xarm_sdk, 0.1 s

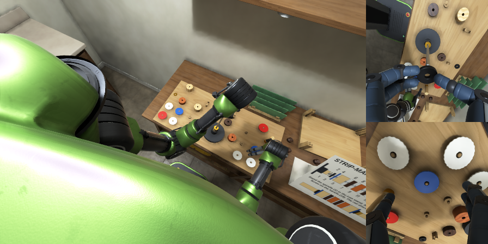R 483 -290 75, 10 12 -99, -77 64 0, 125, tips 0 -70 147, 12 72 147, -12 72 147. L 465 -1 335, 2 -8 -100, 97 26 0, 23, tips 0 20 129, 12 -20 131, -12 -21 131. Base. Camera 85 28 911, 35 20 -91, 50 -87 0
right.set_servo_cartesian([483.1, -290.2, 74.7, 179.8, 8.9, -129.9])
right.set_gripper_position(841)
right.move_thumb(0.0, -70.1, 146.5)
right.move_index(11.5, 71.8, 147.0)
right.move_middle(-11.5, 71.7, 147.0)
left.set_servo_cartesian([464.9, -0.8, 335.3, -179.7, 4.9, 105.2])
left.set_gripper_position(154)
left.move_thumb(0.0, 19.8, 128.5)
left.move_index(11.5, -19.7, 130.8)
left.move_middle(-11.5, -20.7, 130.7)
base.move(0.0, 0.0, 0.0)

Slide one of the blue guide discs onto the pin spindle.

right.set_servo_cartesian([483.1, -290.3, 74.7, 179.8, 8.9, -129.9])
right.set_gripper_position(849)
right.move_thumb(0.0, -75.0, 145.8)
right.move_index(11.5, 73.3, 146.7)
right.move_middle(-11.5, 73.2, 146.8)
left.set_servo_cartesian([465.0, -0.7, 335.4, -179.7, 4.9, 105.2])
left.set_gripper_position(56)
left.move_thumb(0.0, 15.0, 125.9)
left.move_index(11.5, -15.6, 129.1)
left.move_middle(-11.5, -16.5, 129.2)
base.move(0.0, 0.2, 0.0)
